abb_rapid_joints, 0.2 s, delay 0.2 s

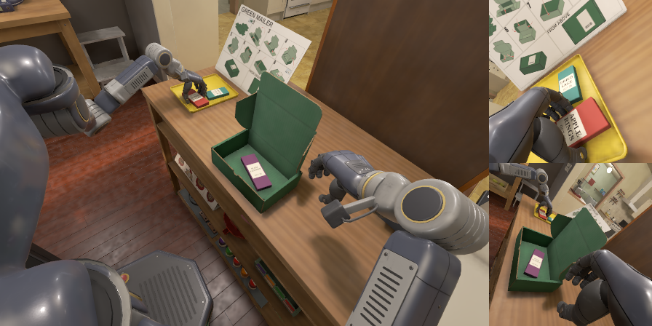R joints 51 79 -56 87 107 -82 -36, 502 -154 1088, 7 23 -97, 31 92 24, 36, tips 15 21 124, 21 73 126, 4 72 125, -13 73 122, -28 75 109. L joints 80 51 -57 84 46 -74 -4, 487 512 880, 0 0 -100, -98 -22 0, 60, tips 15 -9 124, 21 -84 125, 4 -84 126, -13 -84 122, -27 -87 109. Torso joints 546. Base. Camera 204 -292 1485, 37 51 -77, 86 -51 7
T_ROB_R: MoveAbsJ [50.7,78.8,-56.0,86.9,107.2,-82.0,-35.8], vmax, fine, tool0;
T_ROB_R: g_MoveTo 36.0;
T_ROB_R: Set_thumb [14.8,21.4,124.4];
T_ROB_R: Set_index [21.1,72.7,125.6];
T_ROB_R: Set_middle [3.9,72.3,125.5];
T_ROB_R: Set_ring [-12.5,73.1,121.9];
T_ROB_R: Set_little [-27.6,74.9,109.3];
T_ROB_L: MoveAbsJ [79.8,50.5,-56.8,84.3,46.3,-73.8,-4.2], vmax, fine, tool0;
T_ROB_L: g_MoveTo 60.1;
T_ROB_L: Set_thumb [14.8,-9.0,124.4];
T_ROB_L: Set_index [21.1,-84.0,125.4];
T_ROB_L: Set_middle [4.0,-84.2,125.6];
T_ROB_L: Set_ring [-12.9,-84.4,121.5];
T_ROB_L: Set_little [-27.0,-86.7,109.5];
Set_torso [546.1];
Set_base [0.0,0.0,0.0];

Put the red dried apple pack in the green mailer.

T_ROB_R: g_MoveTo 36.1;
T_ROB_R: Set_thumb [14.6,21.5,124.6];
T_ROB_R: Set_index [21.1,72.5,125.9];
T_ROB_R: Set_middle [3.9,72.2,125.5];
T_ROB_R: Set_ring [-12.6,72.7,122.1];
T_ROB_R: Set_little [-27.7,74.7,109.3];
T_ROB_L: MoveAbsJ [79.8,50.6,-56.8,84.2,46.3,-73.8,-4.2], vmax, fine, tool0;
T_ROB_L: g_MoveTo 38.5;
T_ROB_L: Set_thumb [14.8,-10.5,124.4];
T_ROB_L: Set_index [21.1,-76.5,125.4];
T_ROB_L: Set_middle [4.1,-75.7,125.7];
T_ROB_L: Set_ring [-12.8,-76.7,121.6];
T_ROB_L: Set_little [-27.2,-80.6,109.5];
Set_base [-0.1,0.1,0.0];
